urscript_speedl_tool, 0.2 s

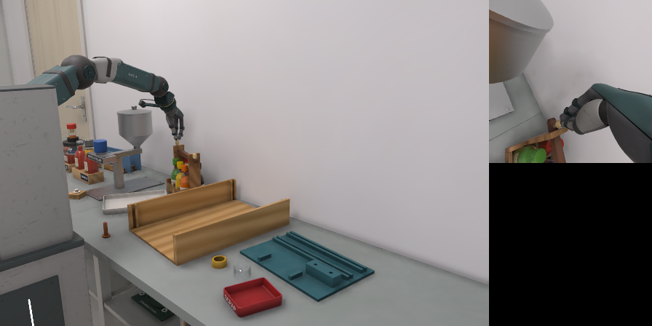R -274 332 1634, 6 100 -3, 38 0 92, 0, tips 15 43 124, 24 50 125, 7 52 125. Base. Camera 555, 0 26 97, 100 0 0

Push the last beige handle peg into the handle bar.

speedl(in_tool([0.008, 0.002, 0.013, 0.00, 0.00, 0.00]), a=5)
rq_move(255)
set_thumb([-0.003, -0.008, 0.003])
set_index([0.000, 0.005, 0.000])
set_middle([0.000, 0.000, 0.000])
set_base([0.000, 0.000, 0.00])
